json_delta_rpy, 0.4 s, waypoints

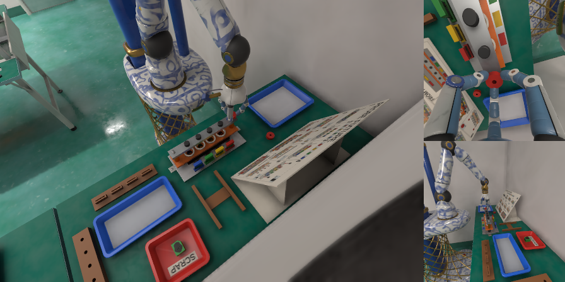R 392 92 123, -1 0 -100, -67 74 0, 25, tips 0 -20 146, 18 10 146, -18 10 146. Base. Camera 746 -204 678, -46 26 -85, 57 82 -5

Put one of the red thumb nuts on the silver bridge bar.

{"arm": {"position": {"x": -0.3, "y": -0.3, "z": -1.7}, "rotation": {"roll": -0.4, "pitch": -0.2, "yaw": -51.9}, "grip": 0.07, "thumb": {"thumb_x": 0.0, "thumb_y": 10.2, "thumb_z": -4.3}, "index": {"index_x": -12.8, "index_y": -6.8, "index_z": -6.1}, "middle": {"middle_x": 12.2, "middle_y": -8.1, "middle_z": -6.0}}}
